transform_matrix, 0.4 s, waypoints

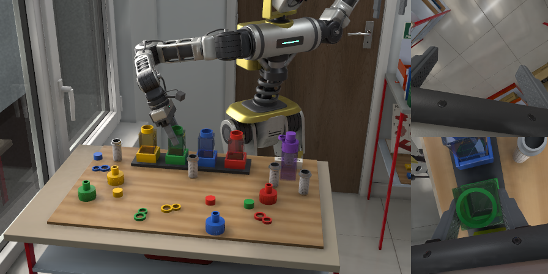R 172 -484 105, 25 33 -91, 80 -60 0, 50. L 277 293 455, 0 0 -100, 0 100 0, 110. Base. Camera 1627 -1169 847, -80 43 -42, 48 88 0
right matrix: 0.547 0.799 0.251 0.172 0.726 -0.602 0.333 -0.484 0.417 0.000 -0.909 0.105; gripper: 0.050
left matrix: -1.000 0.000 0.000 0.277 0.000 1.000 0.000 0.293 0.000 0.000 -1.000 0.455; gripper: 0.110
base: 0.000 0.000 0.000

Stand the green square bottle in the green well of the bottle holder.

right matrix: 0.546 0.798 0.256 0.171 0.723 -0.603 0.337 -0.485 0.423 0.001 -0.906 0.101; gripper: 0.046
left matrix: -1.000 0.000 0.000 0.277 0.000 1.000 0.000 0.294 0.000 0.000 -1.000 0.455
